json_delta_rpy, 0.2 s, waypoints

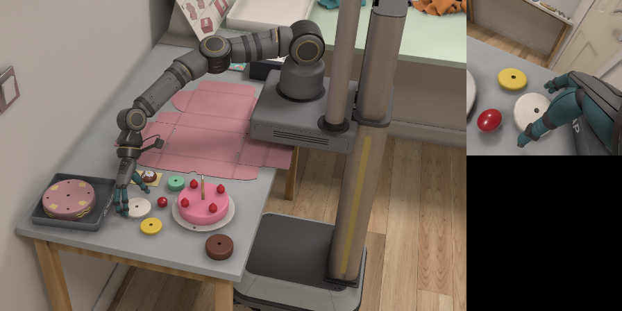R 407 492 29, -33 9 -94, 26 96 0, 81, tips 13 -11 103, 18 89 104, 3 89 106. Base. Camera -126 1564 1120, 19 -76 -62, -97 -25 1

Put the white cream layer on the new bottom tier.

{"arm": {"position": {"x": 0.8, "y": -0.3, "z": -12.9}, "grip": 0.97, "thumb": {"thumb_x": 0.0, "thumb_y": 7.0, "thumb_z": 1.0}, "index": {"index_x": 0.0, "index_y": -5.0, "index_z": 1.0}, "middle": {"middle_x": 0.0, "middle_y": -5.0, "middle_z": 0.0}}}
